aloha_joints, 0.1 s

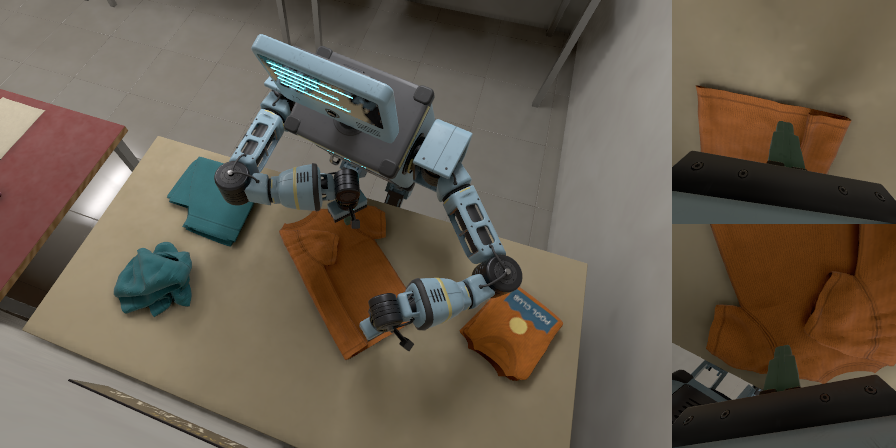R joints 120 -2 -90 122 -90 90 65, 257 60 84, 0 1 -100, 86 -51 -1, 0. L joints 103 56 -69 104 83 -98 -75, 509 311 74, -1 -1 -100, 86 -51 0, 0. Torso joints 364. Base. Camera 774 364 1239, -38 -25 -89, -51 86 -3
[1.795, 0.975, -1.206, 1.820, 1.443, -1.719, -1.302, 0.00, 2.094, -0.034, -1.574, 2.135, -1.577, 1.564, 1.134, 0.00, 0.364, 0.000, 0.000, 0.000]

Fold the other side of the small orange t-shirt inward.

[1.794, 0.985, -1.203, 1.834, 1.445, -1.717, -1.298, 0.00, 2.097, -0.043, -1.574, 2.137, -1.577, 1.566, 1.145, 0.00, 0.364, -0.027, 0.013, 0.001]
